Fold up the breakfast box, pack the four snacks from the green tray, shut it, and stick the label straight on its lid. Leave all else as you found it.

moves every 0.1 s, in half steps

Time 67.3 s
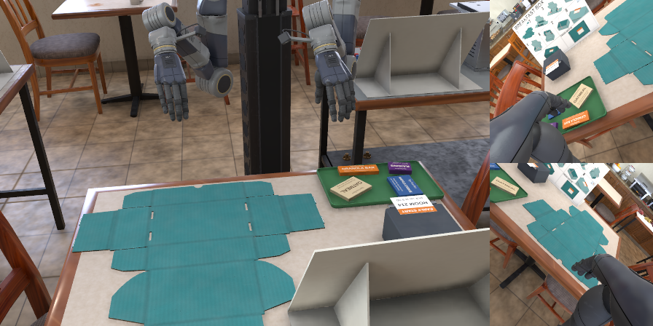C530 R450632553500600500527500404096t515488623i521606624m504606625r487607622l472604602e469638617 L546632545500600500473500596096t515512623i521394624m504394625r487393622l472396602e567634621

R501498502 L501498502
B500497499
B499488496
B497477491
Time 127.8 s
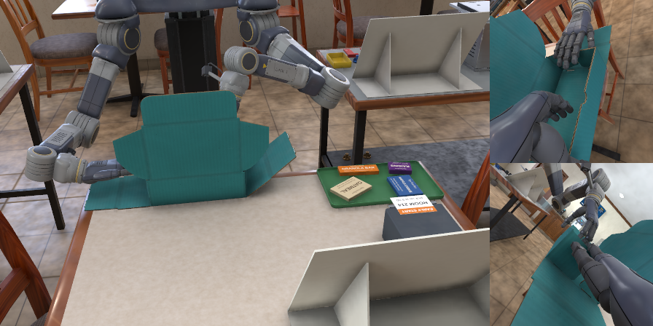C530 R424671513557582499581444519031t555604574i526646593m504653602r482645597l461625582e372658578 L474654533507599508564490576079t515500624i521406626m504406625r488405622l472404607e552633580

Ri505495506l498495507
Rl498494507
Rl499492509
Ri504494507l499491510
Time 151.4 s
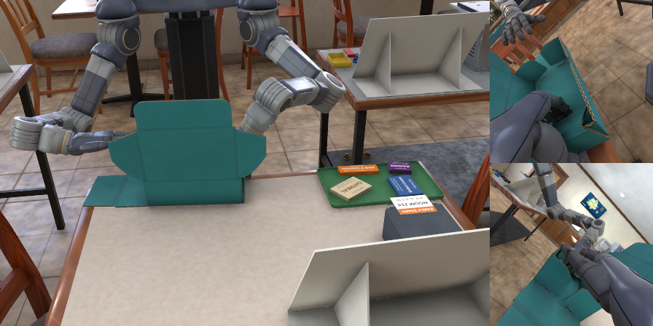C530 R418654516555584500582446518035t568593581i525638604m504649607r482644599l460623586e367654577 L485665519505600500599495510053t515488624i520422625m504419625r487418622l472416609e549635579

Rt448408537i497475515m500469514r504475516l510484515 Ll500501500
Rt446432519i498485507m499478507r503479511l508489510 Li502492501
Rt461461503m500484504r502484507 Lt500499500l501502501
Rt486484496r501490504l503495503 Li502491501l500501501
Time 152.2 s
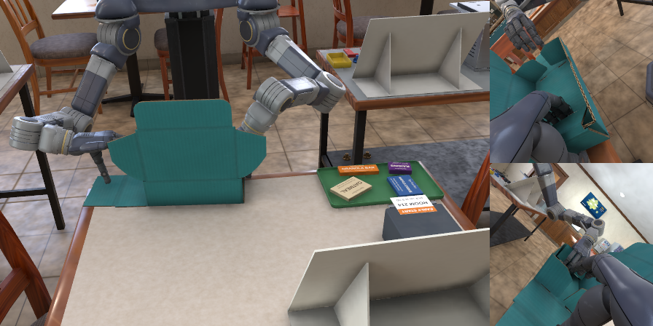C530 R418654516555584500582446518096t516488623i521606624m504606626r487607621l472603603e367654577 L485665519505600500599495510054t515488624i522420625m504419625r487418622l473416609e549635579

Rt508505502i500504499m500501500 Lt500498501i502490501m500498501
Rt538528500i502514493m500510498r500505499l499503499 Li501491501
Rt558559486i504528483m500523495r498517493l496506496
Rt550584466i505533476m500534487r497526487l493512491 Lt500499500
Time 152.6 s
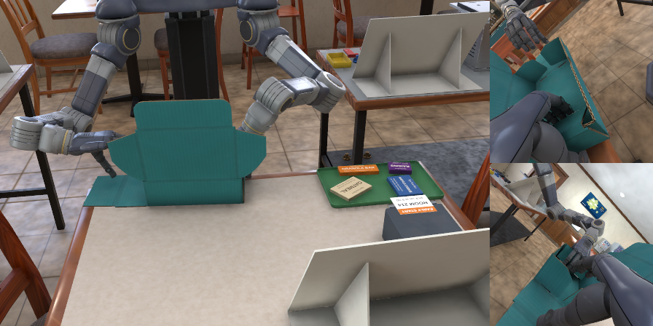C530 R418654516555584500582446518096t538501625i522612621m504612625r487609621l472604602e367654577 L485665519505600500599495510054t515487625i522419626m504418625r487418622l473416609e549635579

Rt510589453i504524481m500536479r496529481l490516486 Li500491500
Rt483565462i502511489r497517488l492512489
Ri501503496m500512489r498510491
Rt490510494i500503496m500504496r499506493l498503496 Li500491500
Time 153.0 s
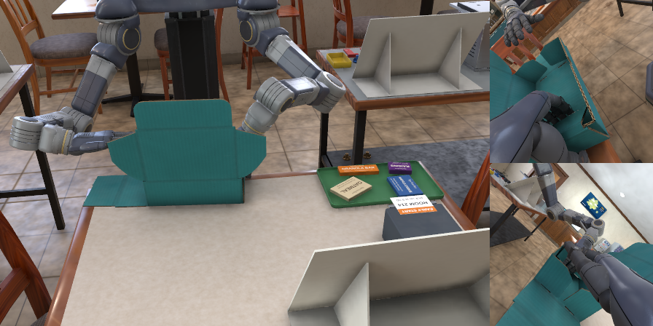C530 R418654516555584500582446518030t562601575i526640601m504652604r483640603l462620589e367654577 L485665519505600500599495509053t515487625i522419626m504419625r487418622l472416609e549636579

Rt494503499i500503496l499502497
R512518493503506501500l499502497 Lt500500499
R527544483507514501500m500501498 Li499491500
R531558481507516501500e513520516 Lm501498501
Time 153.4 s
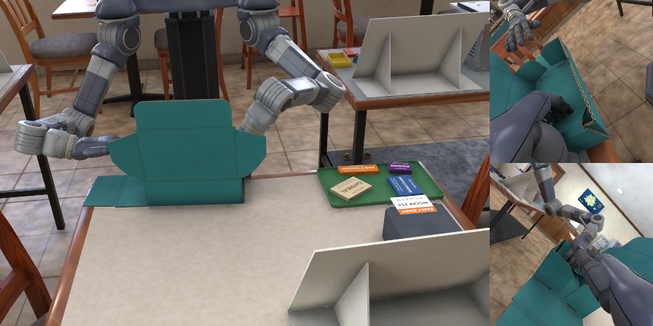C530 R420657515555584499583446515028t556604574i526640601m504654602r483644597l460622586e369656578 L485665519505600500599495509053t515487624i522419626m503419625r487418622l472416609e549636579

R523558488504514500500e510518519
R514546497500510500500m500501498
R507534505496504500500m500502497 Li499490500
R504524507493500499500
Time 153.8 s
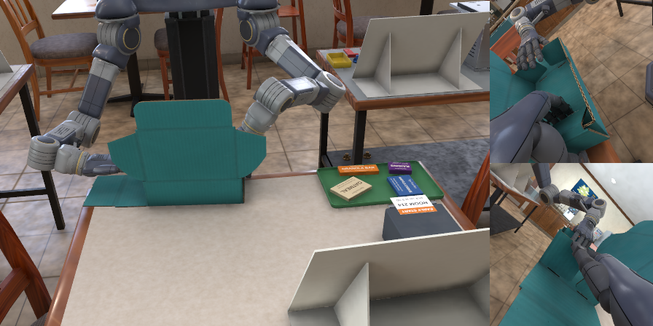C530 R425669513554584496584446506027t556604574i526641601m504651605r483645597l460623585e371660583 L485665519505600500599495509054t515487624i521419626m504419625r487418622l472416609e549635579

R501522506494500501500m500503497 Lt500500501l501500500
R501522506i503502498 L500516500496504497500
R501520506497498504500i504501498m500503496 L503508494488510499500t501500501
R503518505i505500499m500502497 L505500488481512503500
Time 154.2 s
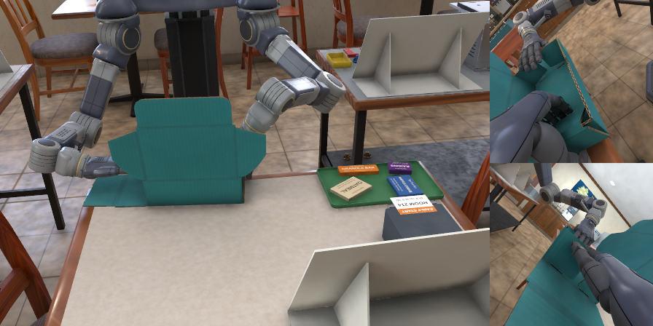C530 R425670513556583493583445507031t556604574i522645595m504653603r483645597l460625583e372661584 L485665519504600498600496507056t515488625i521417626m504418626r487418622l473416609e549636580

R504518507i505499501m500500499 L506492486480512506500i500492499m500499500l499500500
Ri506498502m500499501 L504488482475510509500t500493499i500504500m500503499r500503500l499503500
Ri506497502m500499501 L504490478467506511500t500492499i500507500m500504499r500501500l499500500e511518524
Ri507497502 L504494482473502508500t500491499i500509500l500502500
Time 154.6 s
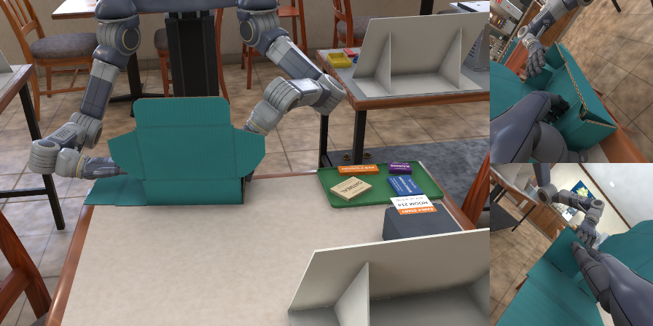C530 R425671514556582493583444507031t556604574i523646594m504653602r483645597l461626582e372662585 L486664514496597478600503498055t516486624i520413625m505419626r487416622l472417609e551639583

Ri507496503l499497505 L502496492t500491499i500506500m500503499r500501500l500501500
Ri508497501l499496505 Lt500491499i500504500r500501500l500501500
R505516504i509498500l499495506 Lt499490499
Ri509499499 Lt499494499i500501500r499500500l500501500
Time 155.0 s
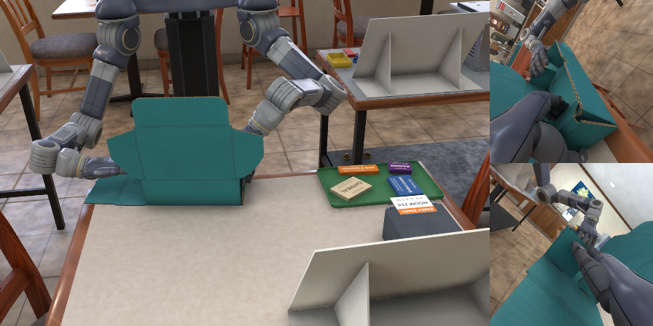C530 R425671514556583492583445508030t556604574i528644596m504653602r483645597l461626581e372662585 L486663513495596473600504497050t516484624i521416625m505422625r488413622l472417609e551640584

Ri505500498l499494508 Lt499497499m500499500
Ri503502496l499493508 Lt499499500i500499500r499500500l500501500
Ri502501498 L500500500496500502500t500495499i500502500r499502500
Ri501498503l498492509 L501500493485506501500t501484498i500507500m500503500r500503499l500502500
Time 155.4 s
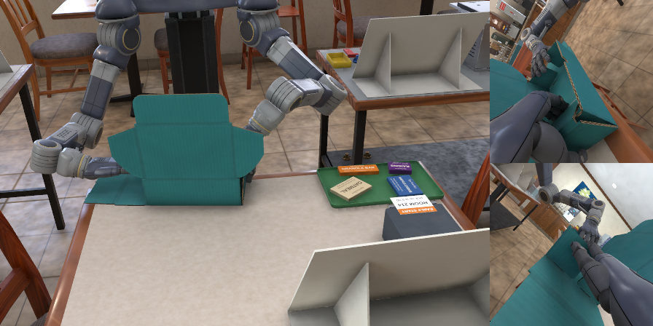C530 R425671514556583491583445509031t556604574i532646591m504653602r483645597l461625582e372662585 L486663513495596472600504497052t516485624i521415625m505421625r488412622l472417609e551640585

Ri501496505l498491509 L501502486471510502500t501482498i500509500
Ri500496506l498491509 L501502481467508502500t500480497i500511500m500506500r500504500
Ri499497505l499491509 L499502478467502502500t498480496i500511499m500506499l500502500
Ri499497505l499492508 L498504476469498501500i499511499m499507498r499506500
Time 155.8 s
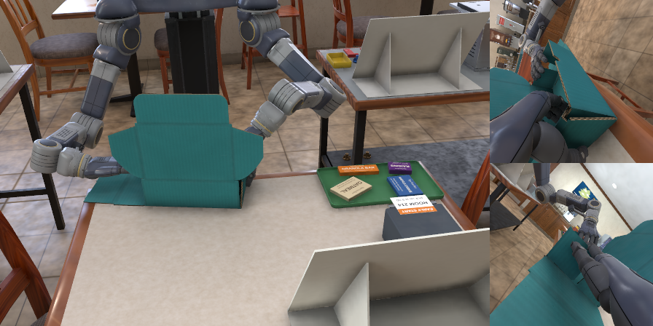C530 R425671514556583491583445509030t556604574i531645594m504653602r483645597l460622585e372662585 L487663509493588454599503490047t518481624i522418625m506421626r488411622l473419609e551644588

Ri498497505l499492508 L499508478472494499500t497481496i499511499m498509497l500502500
R502514499505500504500i498496505 L499510482482490496500t498481496m498511497r500506500l500502500
Ri499498503l500494506 L501508488488490495500i499512499m498514496r501507500l500502500
Ri500496504l500495505 L499508489491490496500
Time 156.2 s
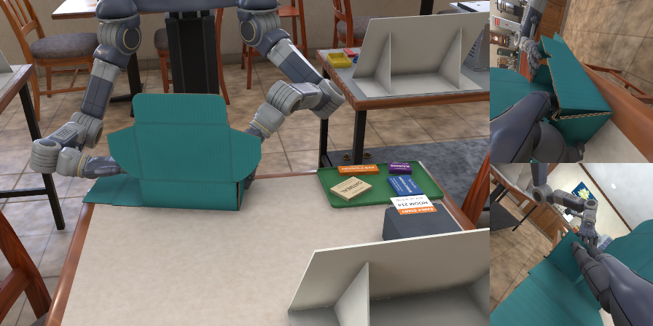C530 R425671514556582492583444509030t556604574i526644595m504653602r483645597l460620588e372662585 L487664506497584446600498491041t516474623i522419625m507419626r488413622l473422609e551645589

R501516502i501496505l500496505 L500506491490490499500t501484496i499513499m497515496
Ri501496505l499496504 L502506492
Ri501496505l500496504 L505504493t502484495i498513499m497515495r500507499
Rl500494506 L508502493492494507500
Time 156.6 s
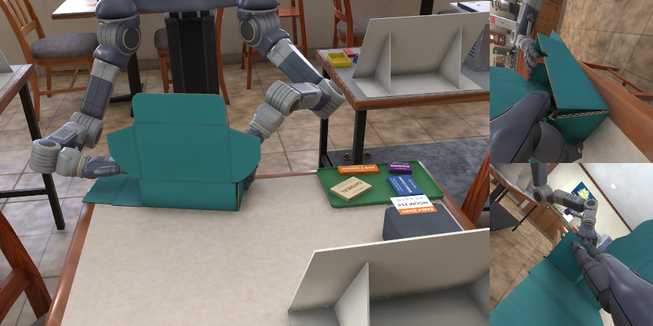C530 R425671514556582492583444509030t556604574i526644596m504653602r483645597l460622587e372662585 L488664505499584445600496492037t515472622i522421625m507420626r488414622l473423609e551645589

Ri502496505l500496504 L509498495492496511500t503483496i498513499m498516495r500508499
Ri502496506l500497503 L512496496493498513500e504512520
R504516503 L512494498494500514500t505482495i499513499r501508500
Ri502495506 L512494498497502515500t506480494m498515495r501508500
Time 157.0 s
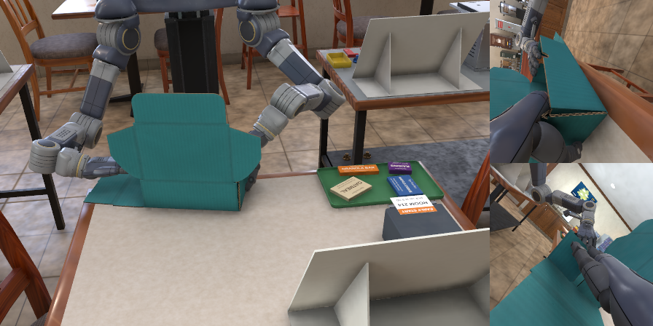C530 R425671514556582492583444508030t556604574i526644597m504653602r483645597l460622586e372662585 L489664505493583444599501490034t513472623i521424625m506422626r487417621l473423609e552646591

Ri502494506l500497503 L511494499498504517500t507478493i500512499r501508499
Ri502498502 L508492502498506517500t508476492m498515494r501509499
Ri501500499 L505492504499508519500t509474491i500512498
Ri500502498 L502492504501508518500
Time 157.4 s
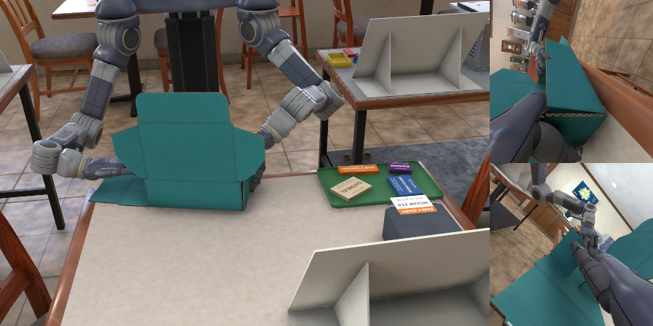C530 R425672514555583492583445509028t556604574i528639602m504653602r483645597l460624583e372662585 L491664504485582444599508486037t513476623i521424625m506423626r487419621l473423609e551647593

Ri499503496 L500492504500506516500t509470490
Ri498504496
Rl500495507 L498494505499504512500
Lt510468489i499511498m497514494r501507499
